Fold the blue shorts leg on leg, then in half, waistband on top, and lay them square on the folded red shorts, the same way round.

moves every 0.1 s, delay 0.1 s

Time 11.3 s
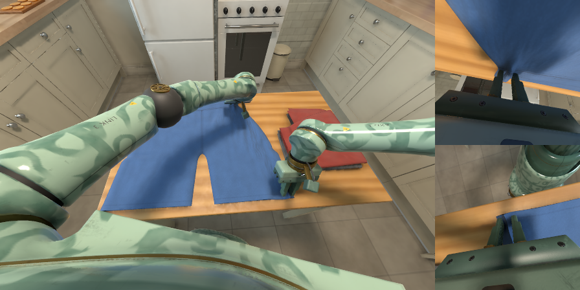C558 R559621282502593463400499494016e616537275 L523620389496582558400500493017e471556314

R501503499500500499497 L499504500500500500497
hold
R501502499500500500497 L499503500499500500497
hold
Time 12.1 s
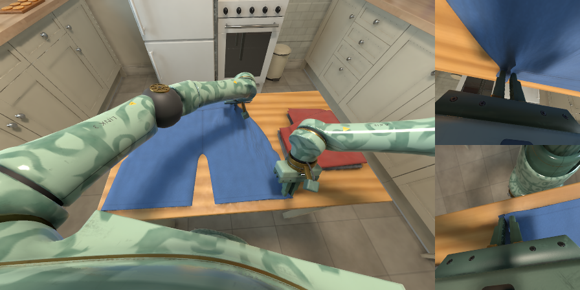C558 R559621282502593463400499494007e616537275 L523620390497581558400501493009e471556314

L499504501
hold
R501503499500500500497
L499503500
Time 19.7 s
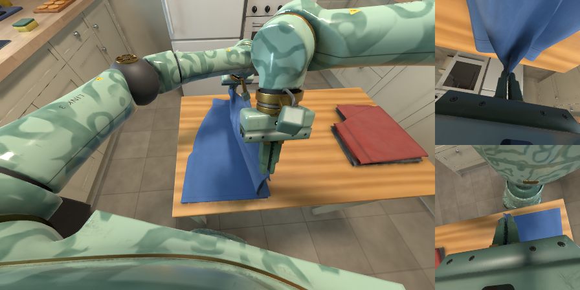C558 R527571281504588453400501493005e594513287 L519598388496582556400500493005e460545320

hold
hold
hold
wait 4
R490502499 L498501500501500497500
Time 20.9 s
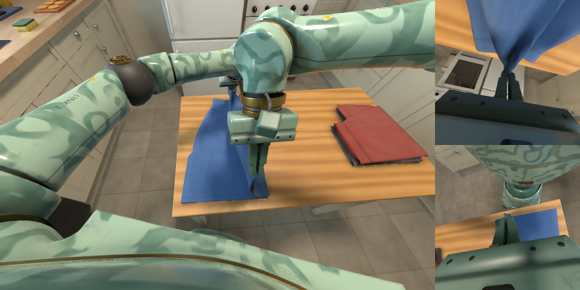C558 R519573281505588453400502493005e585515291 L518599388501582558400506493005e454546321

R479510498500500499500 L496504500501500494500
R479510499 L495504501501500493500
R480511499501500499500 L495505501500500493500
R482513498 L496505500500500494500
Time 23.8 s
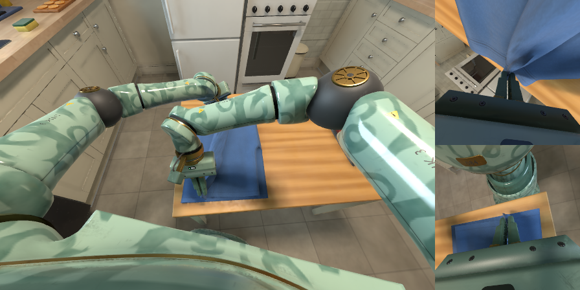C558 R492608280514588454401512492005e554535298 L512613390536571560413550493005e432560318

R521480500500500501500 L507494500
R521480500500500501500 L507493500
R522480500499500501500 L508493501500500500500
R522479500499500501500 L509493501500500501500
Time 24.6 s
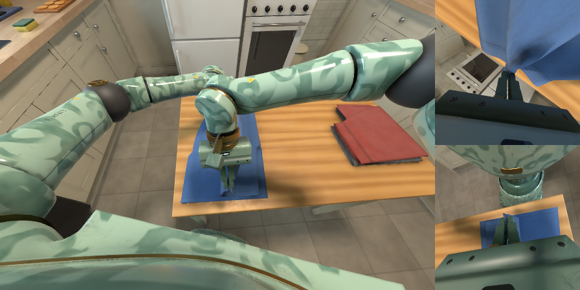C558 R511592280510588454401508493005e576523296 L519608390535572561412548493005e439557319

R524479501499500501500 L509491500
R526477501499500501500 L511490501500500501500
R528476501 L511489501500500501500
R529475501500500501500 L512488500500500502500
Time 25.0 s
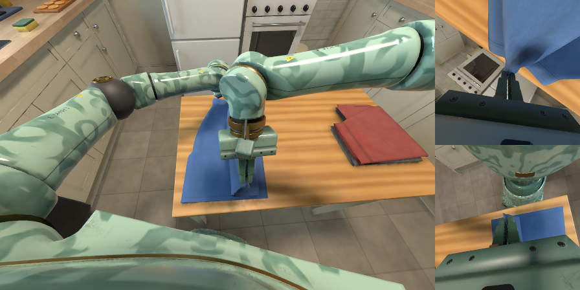C558 R521582281508588454400505493005e588517291 L523604390533572560412546493005e443555320

R528475501500500502500 L512488500
R527476501499499502500 L512488500
R525478501 L511489501500499501500
R521481501499500501500 L510490500
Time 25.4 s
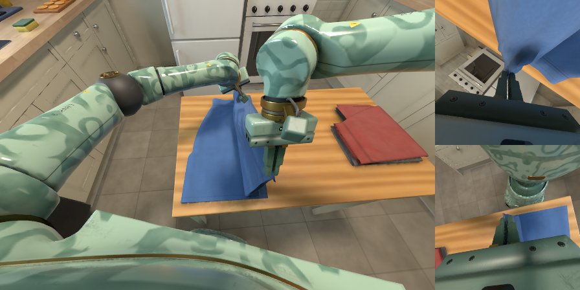C558 R533572282505589454400502492005e599510283 L528599391532573560411545493005e449552320

R516485500 L507492500500500501500
R511490500500500501500 L505494500500500501500
hold
R499501499 L499500500
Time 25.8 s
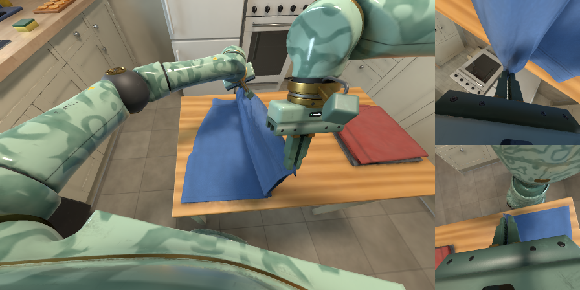C558 R540567283504589454400500493005e604508279 L531597391531574560410543492005e452551320

R492508498500500499500 L497503500501500499500
R486514497500500498500 L495505500
R481518497500500498500 L492507499500500499500
R478522497500500498500 L491509499500500499500e490502500
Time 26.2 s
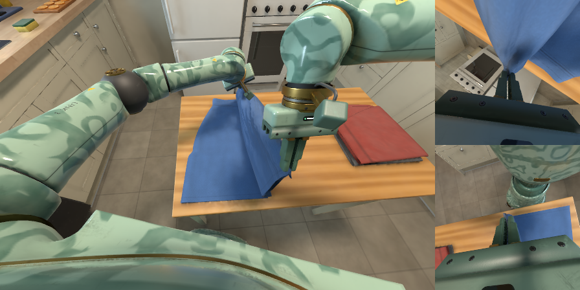C558 R536571282506589454400503492005e599511284 L529598391531573561411544493005e449552320

R475525497 L491509499
R474526497500500499500 L490509500501500498500
R473526497500500499500 L490510499
R473526497501500499500 L490510499
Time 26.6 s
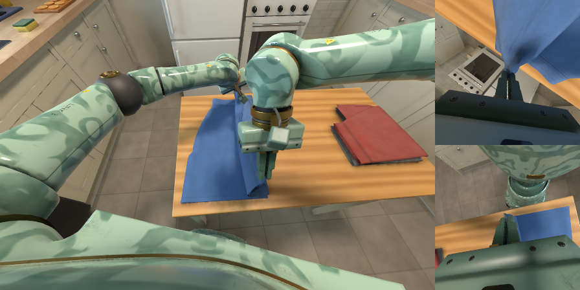C558 R525582281508588453400505492005e588518291 L525603390533572561412546493005e445554320

R475524497501500499500 L490509499500500499500
R478522497501500498500 L492508498500500498500
R479521497 L492507499500500498500
R479521497500501499500 L492508499500500498500
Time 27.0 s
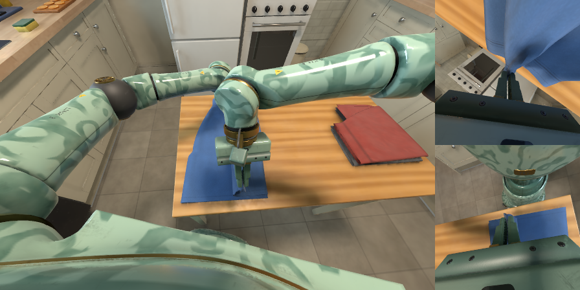C558 R515592280511588454401508492005e577525296 L522607390534572561412548493005e441557319

R479520498500501499500 L491508499
R480520498501500498500 L492507499500500498500
R480520498 L492507499
R480520498500500499500 L491508499501500498500
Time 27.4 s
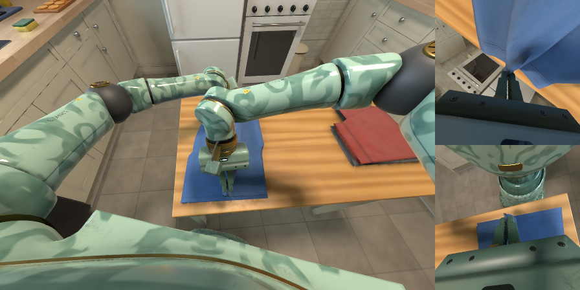C558 R506601279513588454401511492005e567531298 L518610390536571561414550493005e437559319

R480520497500500498500 L492508499501500498500
R479520497 L491507499500500498500
R479520498501500499500 L491507499500500498500
R481519498501500499500 L492507499
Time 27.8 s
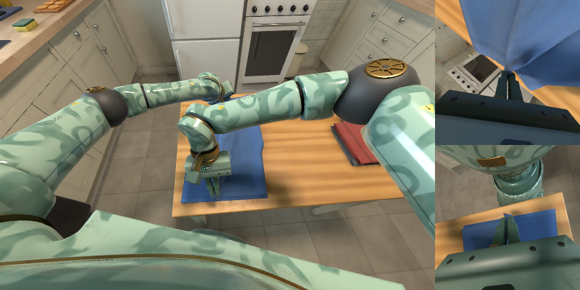C558 R497610278515588454401513492005e556538298 L514614390538570561415552493005e433561317

R488511498 L495504500
R496503499500500500500
R500500499
hold
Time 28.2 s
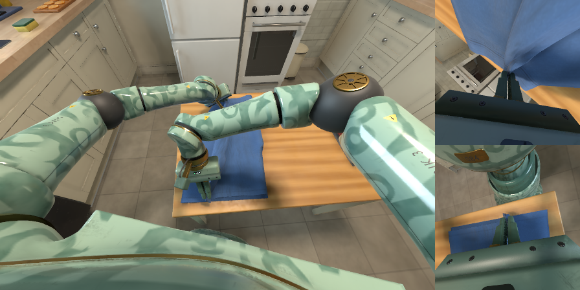C558 R493614278516588455401514492005e552540298 L512615390539569561415553493005e432562317

L500500500
R500499499
hold
hold
R496503499500500501500 L497501500500500503500
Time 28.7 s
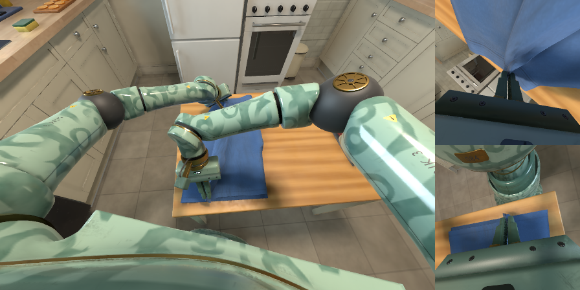C558 R493614278516588455401514492005e552540297 L513615390539569561415553493005e432562317

R492506499499500502500 L495503499500500506500
R491508499499500502500 L494504499499500508500
R492508499 L494503499499499508500e505493503
R495505499500500501500 L495501500
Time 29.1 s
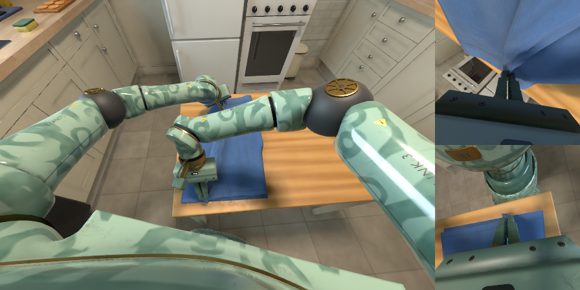C558 R490617278514588454401511492005e549543297 L510617389531573560411544493005e434560318

L498500500500500502500
hold
hold
hold
R499500499500500500525 L500500500500500500525
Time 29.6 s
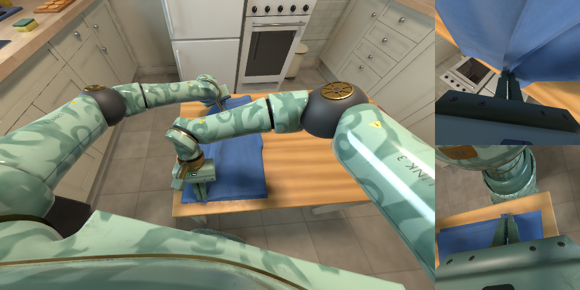C558 R489617278513588454401511492005e549543297 L510617389530574560410543493005e434560318

hold
hold
hold
hold
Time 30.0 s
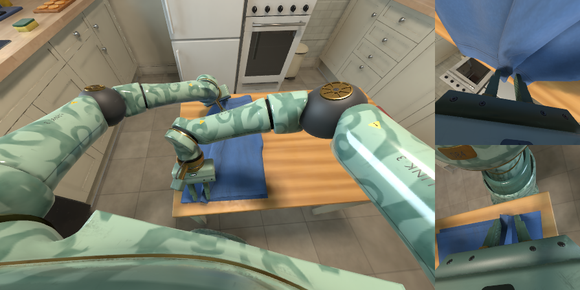C558 R489618278513588454401511492030e549543297 L510617390530574560410543493030e434560318

hold
R499499500500500501500 L499499499500500501500
R496499499500500503500 L497499499499500504500
R494500499500500504500 L494499499499500507500
R492500500499500505500 L493499499499500508500
R491500500499500505500 L492499498499500509500
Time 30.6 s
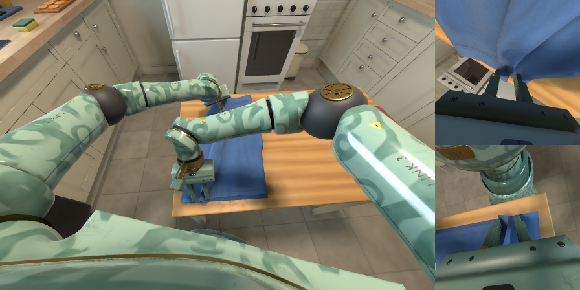C558 R487618278509588454401506492030e550544297 L508617389525576559407536493030e435558319

R490500499500500505500 L491499498499500509500
R489500499500501505500 L491498498500500508500
R489499499500501506500 L490498499500500508500
R489499500500500506500 L489499499499500507500
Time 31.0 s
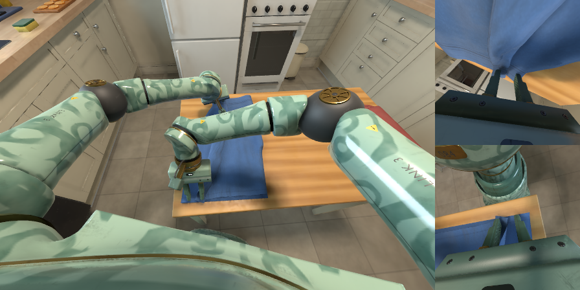C558 R483618278502588453400499493030e550546297 L504617389516579559403524493030e436557319

R488499500499500506500 L489499498499499506500
R486500499499500506500 L487499497499499505500
R486500499500500506500 L486499498500500505500
R486499500500500505500 L485499498500500505500
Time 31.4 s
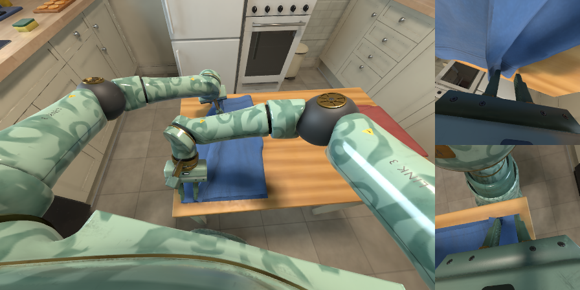C558 R477617278495588452401490493030e549549296 L499617388508581558402516492030e434556319

R485498500500500506500 L485499497499500505500
R486498499500500505500 L486499498499500505500
L493499498
R498500500500500501500 L498499499
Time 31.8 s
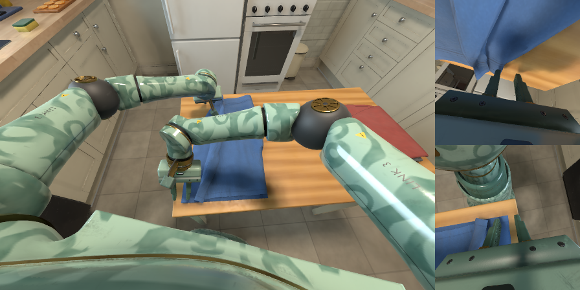C558 R472617278489587452402483493030e547550295 L493617388503582557401509492030e431555319

hold
hold
R510483503501500500525 L500485495498504503540e498487503
R520467507502501500500 L501471491495509507540
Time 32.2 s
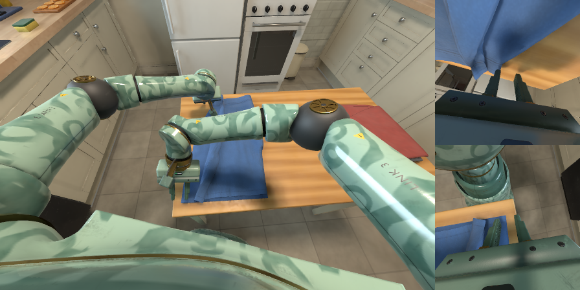C558 R472616278488587452402482492030e549549296 L493616387502582557401508493030e431553320

R526465508503501500500 L502470488494512509540
R527473508502502499500 L503479487493512508540
R528480509502506497500 L503488487494512507540
R530485508502510495500 L504494486494513506500
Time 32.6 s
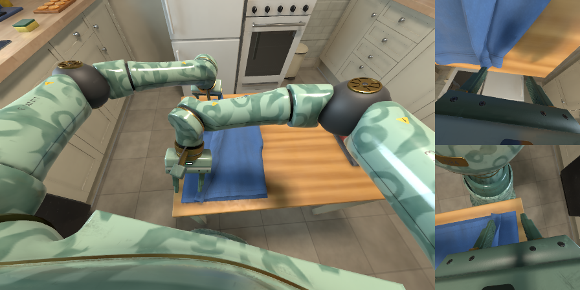C558 R483603282487589456402483495055e562540298 L494606383502587550401497509110e430546321

R532488508502511495500 L505497485494514505500
R533489508502511495500 L506496486494514505500
R535490508502511495500 L507497485495513505500
R536491508502511495500 L508497484495513505500
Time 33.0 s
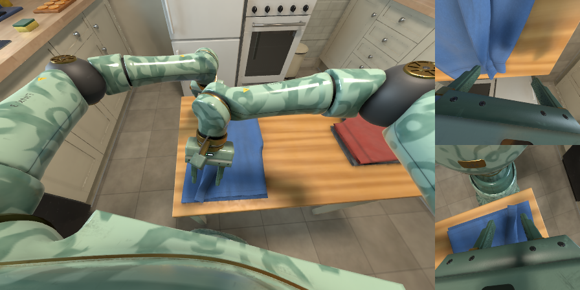C558 R497598286487591461401490511055e577534296 L496604376504591542405490530110e429545321

R537492508502511495500 L509498484494514505500
R537492508502511494500 L509498484494514505500
R537493507502511494500 L510498483494513505500
R537493508502511495500 L510498483495513505500
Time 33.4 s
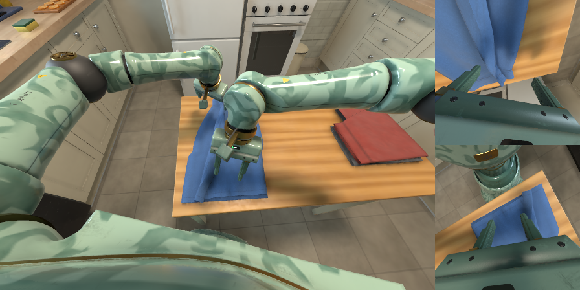C558 R512595290487593466404497527055e591529292 L499604369505594534414486550110e431544321

R537494508502511495500 L510498483495513505500
R537495508502511494500 L510499482494514505500
R536495508503511494500 L509499482494514505500
R535495509503512495500 L509499482494513505500
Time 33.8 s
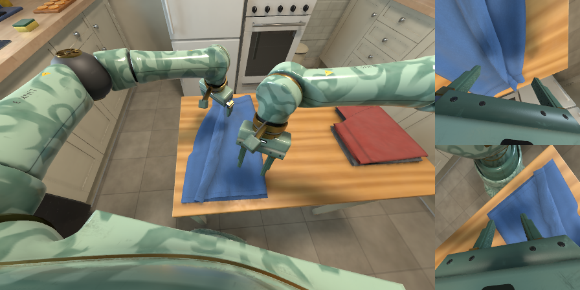C558 R530592294489595472411503545055e603525285 L504603361503597524429485569110e435543322

R533496509502511495500 L509499482495513505500
R532497509502511495500 L509500482495513505500
R530497510502511495500 L507500483494513504500
R528497510502512495500 L507500483495513504500
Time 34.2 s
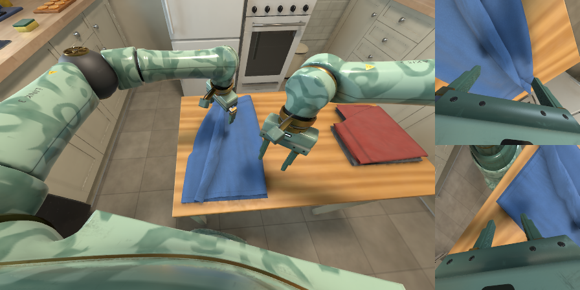C558 R543591297491597477419507558055e612522277 L507603355501598518443486581110e439542322

R526497510503513495500 L507500482496512503500
R526497511503514496500 L508500480497511502500
R525498512503515497500 L508500478497510501500
R525497512503515497500 L508501477497510500500
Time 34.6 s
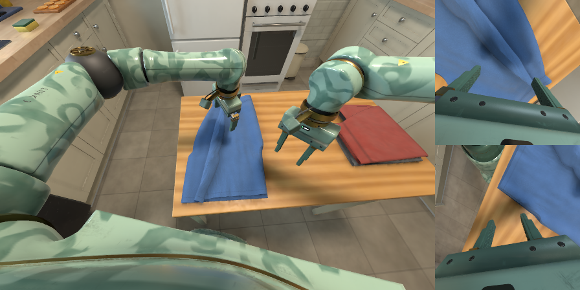C558 R554590302493598482432508573055e618521271 L511604347499599512459489590110e441542322

R524497513503515497500 L508503477498510500500
R523497513503515497500 L508503476498511500500
R523498513503515497500 L508503476497511501500
R523498514503514496500 L508504477497510501500
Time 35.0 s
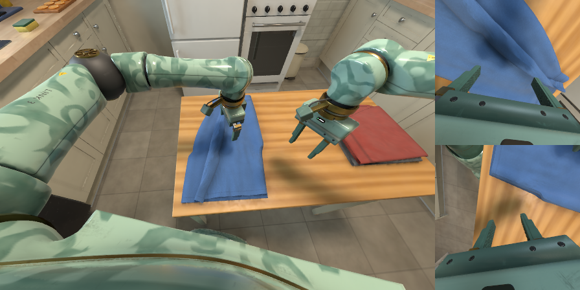C558 R565589308493599487451507587055e622521266 L514605337501600509474492596110e442544322

R522498514503514496500 L507505477498510500500
R521498514503515497500 L506505478498510500500
R520498514504515497500 L506505481497510501500
R519499514504515497500 L506506483497510501500
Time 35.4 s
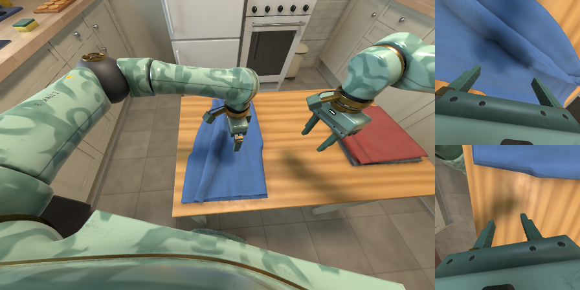C558 R574589314495600493472505596055e624520264 L517607327501600506489495599110e444546322

R517499513503515497500 L504506485497510501500
R516499513503515497500 L503506488498510500500
R515499512503515497500 L502507493498509500500
R514499512502515498500 L501508496498508500500
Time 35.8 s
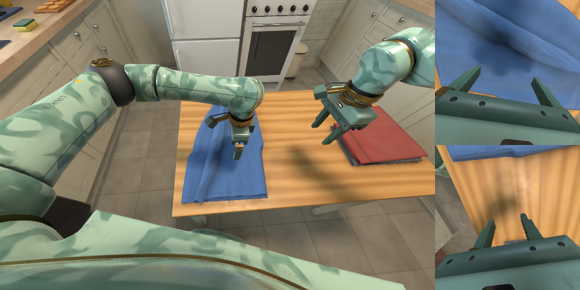C558 R582588320498600498494502600055e624521263 L518610322501600502504498600110e446548321

R512499512501515498500 L500511498
R510500511501515499500 L499513499
R508500510501515500500 L499516499500500500500
R508499509500514500500 L500517499
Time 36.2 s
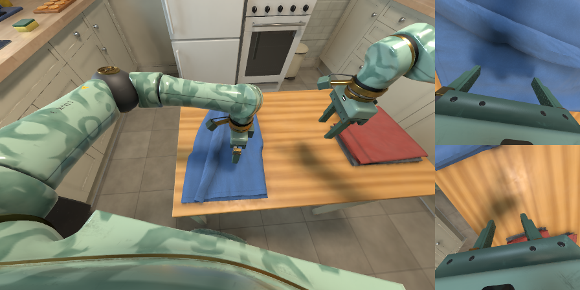C558 R587588325500600500517500599055e624522264 L519615321501600500509500600110e446553320

R505499506500509500500 L500511500
R501500502
hold
L500499499
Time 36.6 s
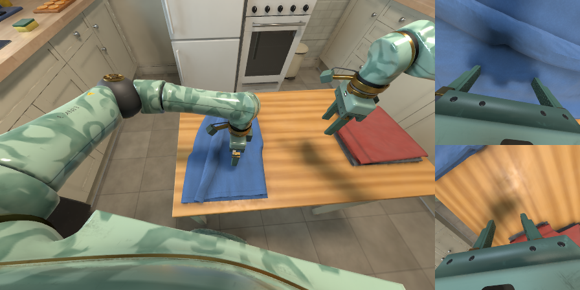C558 R588588327499600500527500596055e623522264 L519619321500600500509500600110e446554320

hold
hold
L492501500
L484502501500501501500
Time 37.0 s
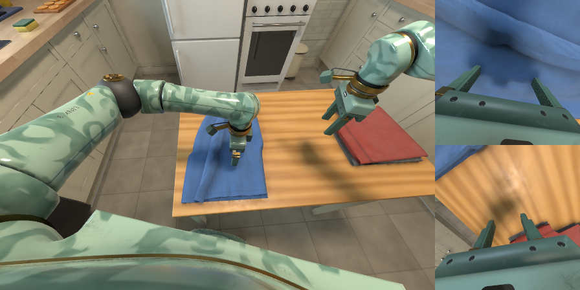C558 R588588327500600500527500596055e623522264 L517619321500600500509500600110e445555320

L480501502
L481500501
L482500501
L481500501
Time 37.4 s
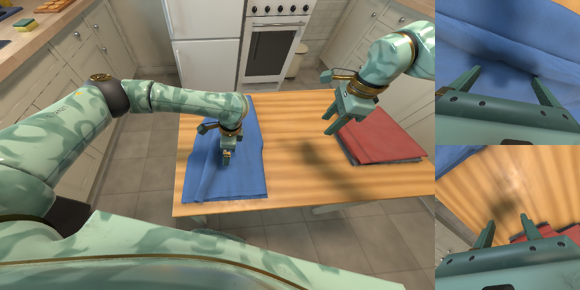C558 R588588327500600500527500596055e623522264 L509620322500600500510500599110e438554320

L481499501
L481499501
L481499501
L481500501
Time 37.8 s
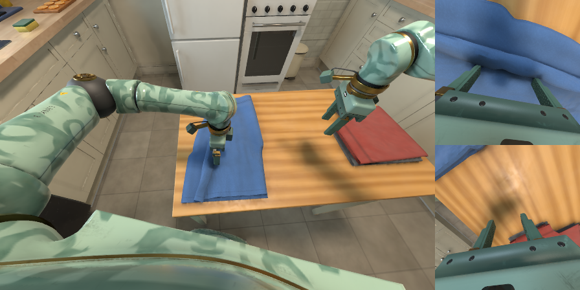C558 R588588327500600500527500596055e623522264 L501619323500600500510500599110e430554319

L481500502
L482499502
L482499502
L481499502
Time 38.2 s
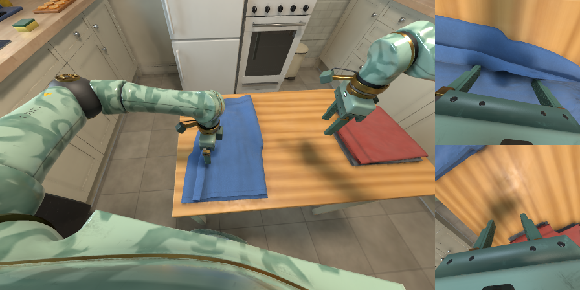C558 R588588327500600500527500596055e623522264 L493619324500600500510500599110e422553318

L481499502
L481499501
L481499501
L481499502
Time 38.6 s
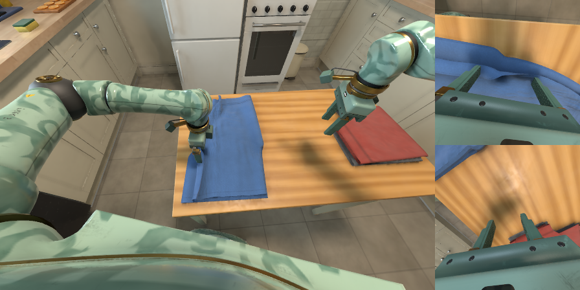C558 R588588327500600500527500596055e623522264 L485619325500600500510500599110e414553315

L481499502
L480499501
L479499501
L479499501
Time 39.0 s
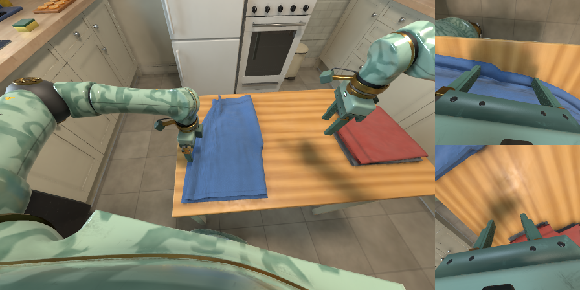C558 R588588327500600500527500596055e623522264 L477619326500600500510500599110e407552312

L482498501
L486497502500499501500
L490495502500497501500
L492492503500495500500
